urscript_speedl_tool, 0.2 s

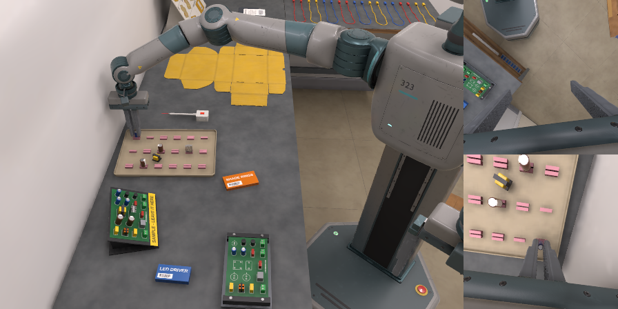R -346 955 1141, 1 100 0, -100 1 1, 12. L 348 630 338, 0 100 0, 73 0 -69, 128. Base. Camera 992, 0 68 73, 100 -1 0

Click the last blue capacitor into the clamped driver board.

speedl(in_tool([0.006, -0.004, -0.152, 0.00, 0.00, 0.00]), a=5) # right
rq_move(255) # right
speedl(in_tool([0.000, 0.000, 0.000, 0.00, 0.00, 0.00]), a=5) # left
rq_move(0) # left
set_base([0.000, 0.000, 0.00])
